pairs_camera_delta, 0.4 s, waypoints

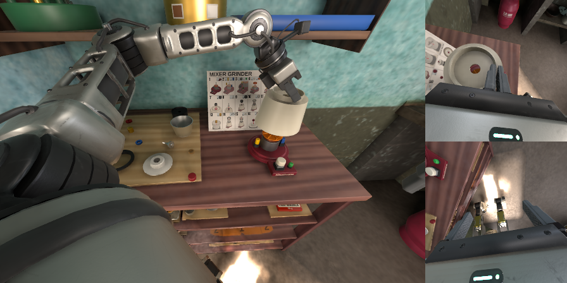R 332 86 172, 0 75 66, 75 44 -50, 110. L 233 -129 404, 69 54 48, 1 66 -75, 4. Head 42 42. Camera 435, 0 -75 -66

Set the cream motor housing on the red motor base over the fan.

R: position x=+0 y=+0 z=+0 rotation rx=+0.0 ry=+0.1 rz=+0.1 | L: position x=-1 y=+48 z=+44 rotation rx=+0.7 ry=+0.3 rz=-0.3 grip=-4 | head pan=-0.1 tilt=+0.0
